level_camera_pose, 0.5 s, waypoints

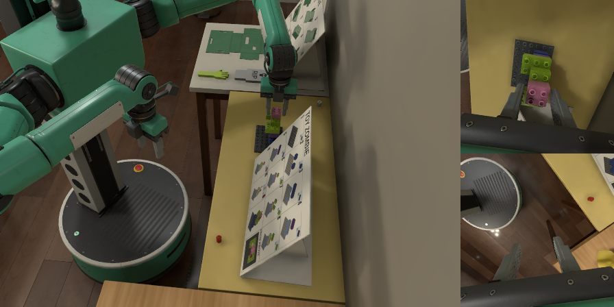R -206 782 703, 1 100 1, 80 0 -61, 51. L 148 921 990, 1 100 0, 99 -1 -10, 41. Camera 1061, 0 75 66, 100 0 0
R448695426501600501580500439051 L537730497501600500599499490041

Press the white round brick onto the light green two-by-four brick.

L543722504501600503597499474041
